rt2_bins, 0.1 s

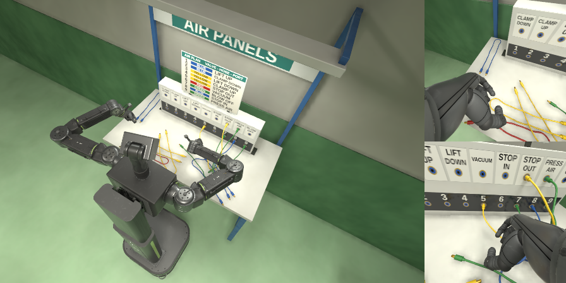R 513 9 947, 11 54 -84, 92 -38 -12, 14, tips 14 21 90, 14 58 92, 5 37 62, -8 34 56, -18 33 50. L 394 369 1056, 10 -61 -79, -64 -64 42, 13, tips 14 -21 90, 14 -57 91, 5 -37 62, -8 -33 55, -18 -32 50. Base. Camera -252 -420 2212, 55 21 -81, 49 -87 10

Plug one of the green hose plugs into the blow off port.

0 130 136 118 128 125 132 211 128 128 128 128 128 128 128 128 128 128 128 128 128 128 128 128 128 128 128 128 128 213 128 128 128 128 128 128 128 128 128 128 128 128 128 128 128 128 128 128
